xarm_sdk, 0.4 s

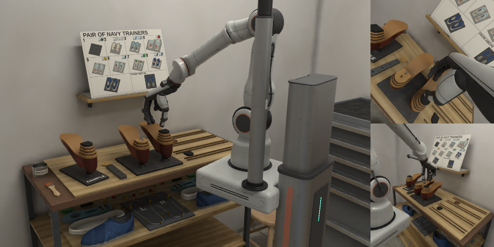R 529 46 205, 2 0 -100, 100 6 2, 44, tips 22 34 176, 34 99 178, 9 99 178, -14 57 94, -30 55 84. Base. Camera -713 1256 717, 63 -72 -29, -75 -66 0
arm.set_servo_cartesian([528.6, 46.3, 205.3, 178.9, -0.1, 93.6])
arm.set_gripper_position(272)
arm.move_thumb(21.5, 33.9, 176.3)
arm.move_index(34.1, 98.9, 177.7)
arm.move_middle(8.8, 98.7, 177.7)
arm.move_ring(-13.9, 57.4, 93.8)
arm.move_little(-30.5, 55.2, 84.4)
base.move(0.0, 0.0, 0.0)

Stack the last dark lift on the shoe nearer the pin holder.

arm.set_servo_cartesian([531.0, 15.5, 206.1, 179.0, -0.2, 99.3])
arm.set_gripper_position(274)
arm.move_thumb(21.5, 33.8, 176.3)
arm.move_index(34.2, 98.9, 177.7)
arm.move_middle(8.8, 98.7, 177.5)
arm.move_ring(-13.9, 57.5, 94.0)
arm.move_little(-29.9, 55.3, 83.8)
base.move(0.1, 0.1, 0.0)
